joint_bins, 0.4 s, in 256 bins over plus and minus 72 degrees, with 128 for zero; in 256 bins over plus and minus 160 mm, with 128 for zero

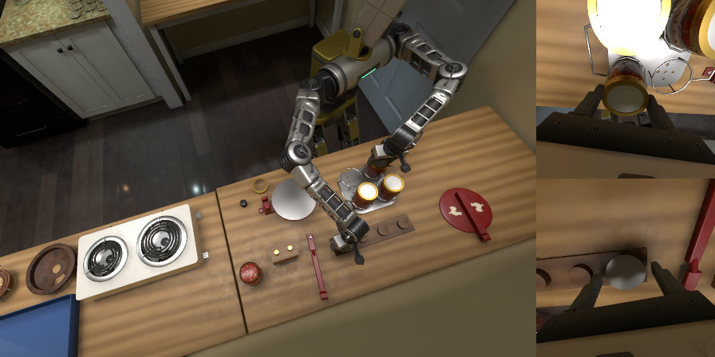R joints 100 55 -122 67 105 -71 -160, 507 -439 37, 0 0 -100, -22 -98 0, 86. L joints 99 -12 -97 71 108 -89 -129, 364 -128 124, -13 7 -99, -51 -86 0, 72. Torso joints 402. Base. Camera 550 -722 1030, -40 20 -89, 59 80 -9

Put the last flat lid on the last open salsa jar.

128 128 128 127 128 128 128 128 127 128 128 127 128 128 128 139 128 128 128 128
